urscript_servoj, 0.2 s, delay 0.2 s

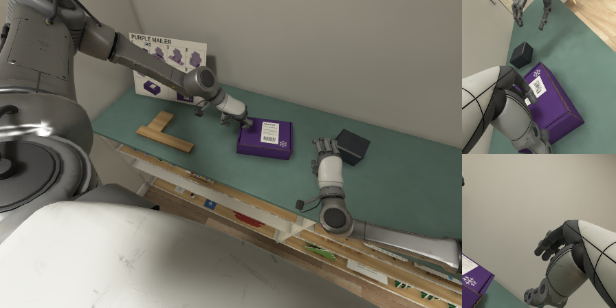R joints 43 52 -97 115 -62 -76 118, 543 -104 180, 80 21 -56, 53 19 83, 59, tips 12 13 134, 25 88 135, 7 88 135, -11 90 131. L joints 80 68 -115 102 -39 14 102, 565 202 152, 14 1 -99, -24 97 -3, 29, tips 15 -19 122, 16 -83 124, 7 -47 80, -11 -44 71. Torso joints 866. Base. Head 24 57. Camera 119 29 701, 49 21 -84, 40 -92 0
servoj([0.7454, 0.9015, -1.7001, 2.0066, -1.0836, -1.3224, 2.0625]) # right
rq_move(110) # right
set_thumb([0.012, 0.013, 0.134]) # right
set_index([0.025, 0.088, 0.135]) # right
set_middle([0.007, 0.088, 0.135]) # right
set_ring([-0.011, 0.090, 0.131]) # right
servoj([1.3946, 1.1940, -2.0034, 1.7869, -0.6813, 0.2370, 1.7749]) # left
rq_move(182) # left
set_thumb([0.015, -0.019, 0.122]) # left
set_index([0.016, -0.083, 0.124]) # left
set_middle([0.007, -0.047, 0.080]) # left
set_ring([-0.011, -0.044, 0.071]) # left
set_torso([0.866])
set_base([0.000, 0.000, 0.0000])
set_head([0.4107, 1.0008])

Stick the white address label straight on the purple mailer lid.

servoj([0.7451, 0.9010, -1.7003, 2.0081, -1.0842, -1.3237, 2.0607]) # right
set_thumb([0.013, 0.014, 0.134]) # right
set_ring([-0.011, 0.089, 0.131]) # right
servoj([1.4284, 0.9517, -2.0222, 1.6193, -0.6234, 0.1973, 1.8419]) # left
rq_move(201) # left
set_thumb([0.015, -0.025, 0.121]) # left
set_index([0.017, -0.076, 0.123]) # left
set_middle([0.007, -0.047, 0.079]) # left
set_base([0.000, 0.000, -0.0005])
